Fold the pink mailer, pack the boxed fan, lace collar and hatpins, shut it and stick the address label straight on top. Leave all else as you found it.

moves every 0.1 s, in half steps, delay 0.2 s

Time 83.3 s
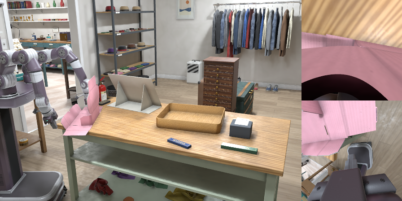C517 R344678684510590543498543410000e324560666 L385685766513599500496501400007e344567773

R544494520500500500500
R557478495
R566472495
R566474509501498502500
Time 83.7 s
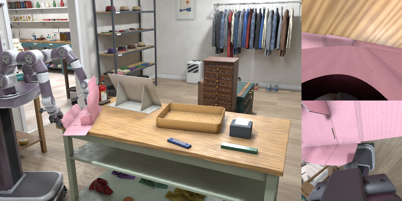C517 R350681694510590542498542409000e328562674 L385685766513599500496501400007e344567773

R563476529500496506500
R554480544497496510500
R538488558495496511500
R526494565495494511500
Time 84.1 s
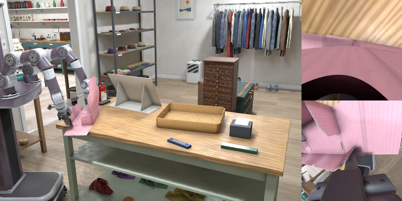C517 R363675695506590542498542409000e333560677 L386685766513599500497501400007e344567773

R510502571492494512500
R495508571490494514500
R472514567492496512500
R460518557497496510500
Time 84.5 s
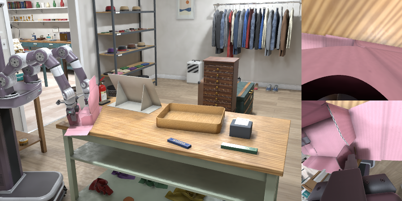C517 R369674708496593538498538407000e338561688 L386685766513599500497500400007e344567773

R470512533
R493502511500500500500
R530488487498504491500
R555472473493506486500
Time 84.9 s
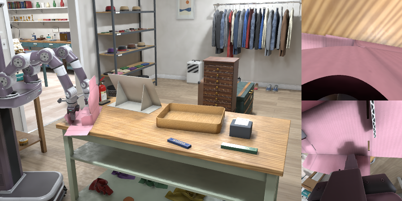C517 R363677719489593534498534406000e338563697 L386685766513599500497500400007e344567773

R546450469480504482500
R523430475465502484500
R504418485459502485500
R498420485459502483534
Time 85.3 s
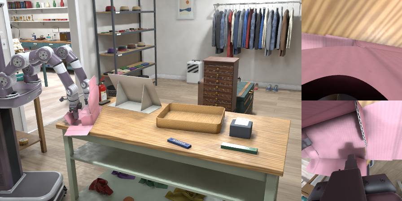C517 R371672715497596528498528404000e336558696 L386685766513599500497500400007e344567773

R494448478473504468500
R493482471494502453500
R492506469504500447500 L499510502
R491520471505500450500
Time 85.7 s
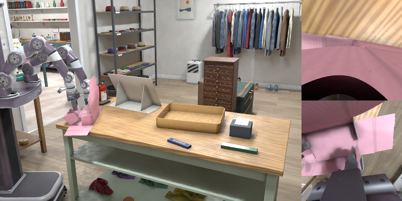C517 R371658711513599503498503400000e325544702 L386685766513599500497500400007e344567773

R493548481505500460500
R497574495503500472500
R501582502499500481500
R502574501495502486500
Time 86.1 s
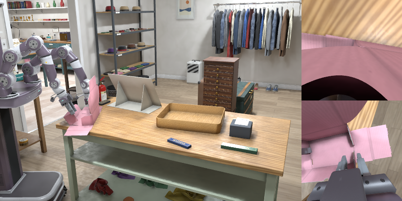C517 R370662705546589507500508400034e324546699 L386685766513599500497500400007e344567773

R513552499494502490500e515560514 Le506510500
R523532498491502494500
R534514499490504497500
R537508500491504502500
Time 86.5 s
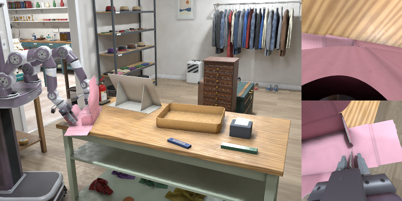C517 R372677706555583505500506400034e332561702 L386685766513599500497500400007e344567773

R537510502495502505500
R530518504496500507500
R520522501498500516500
R510522501500502523466
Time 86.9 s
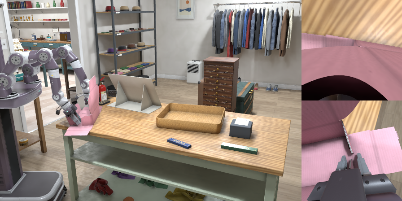C517 R379679705554584500498501400034e334564703 L386685766513599500497500400007e345567773

R504516501500502515500
hold
R498504501
hold
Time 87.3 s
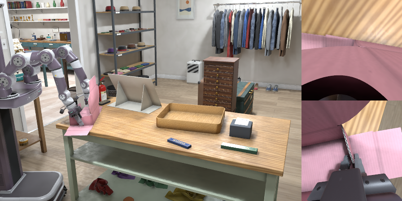C517 R383682706544590499498500400007e336565703 L386685766513599500497500400007e345567773

hold
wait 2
R498502501500502500510
R498500499500500500509
R506500500
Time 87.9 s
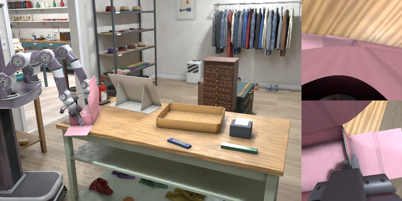C517 R383682706544590499498500400007e336565703 L386685766513599500497500400007e345567773

R512500501498498499500
R512502501500496500500
R510504501
R506504500501498498484
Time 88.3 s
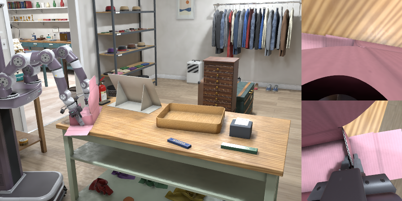C517 R384682706543590499499500400016e337565703 L386685766513599500497500400007e345567773

hold
hold
R502504501501500498500
hold
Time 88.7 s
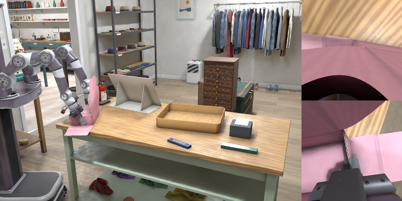C517 R385682706543590500500500400006e337566702 L386685766513599500497500400007e345567773

hold
hold
R502506501
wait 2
L499510502501500498507
hold
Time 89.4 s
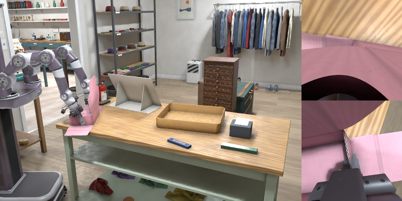C517 R385682706543590500500500400006e337566702 L386685766513599500497500400007e345567773

hold
hold
L492496492494500500500
L482472476480496497500
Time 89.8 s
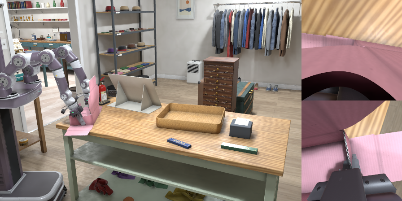C517 R385682706543590500500500400006e337566702 L386685766514599500497500400014e345567773

L480458457471494494540
L491464448467496491540
L506480448468498489524
L516490455471498486500
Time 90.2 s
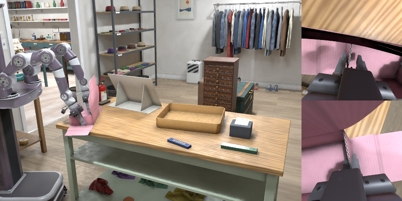C517 R385682706543590500500500400006e337566702 L382680761516598486500486401048e342562775

L524492459474496483500
L530494465478494482500
L537494469482494481500
Re504506501 L542496474488494482500e492528498
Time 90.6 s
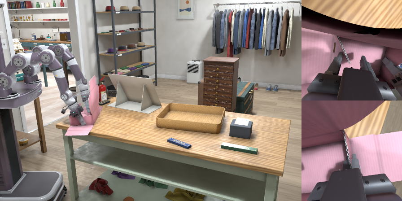C517 R386682706543590500500500400006e337566702 L386678751526591469500467405056e337565776

Re506506502 L536496483492496485500e499522498
L519498493
L483498510499502502460
L442500532501506511460
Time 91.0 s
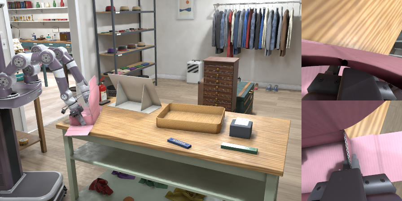C517 R386682706543590500500500400006e337566702 L393678747536586463500460408056e335570776

L418502552500508516460
L414502566499508518480
L429502580499508518500
L450498594502506517500
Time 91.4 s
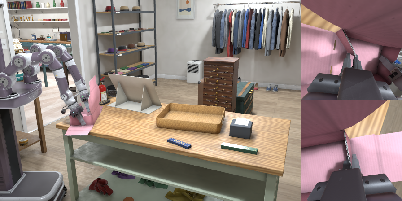C517 R386682706543590500500500400006e338566702 L382678754529588461499460408000e333567780

L464496602502504515500
L469494606501504511500
L467494605500504508500
L462494602502504507500
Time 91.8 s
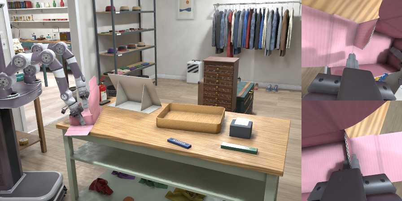C517 R386682706544590500500500400006e337566702 L372677774518590460499460408000e332562792

L445500580502502507500
L419508540500502508500
L398516508500502508500
L391518491500504508500
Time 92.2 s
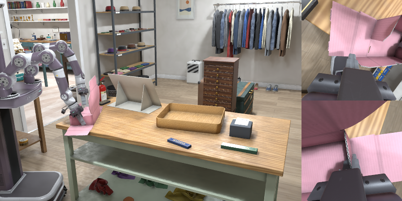C517 R386682706544590500500500400006e337566702 L363676792514590459499459409000e329561806

L414516489500504508500e483500508
L455508492e497500505
Le503500503
hold
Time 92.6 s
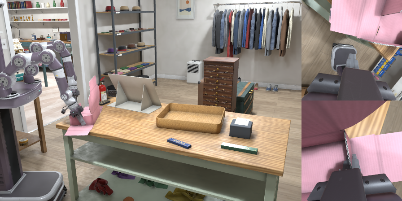C517 R386682706544590500500500400006e338566702 L345679791509590458499458409000e323560809

hold
L510498470
L524498442
L532498434500502500500
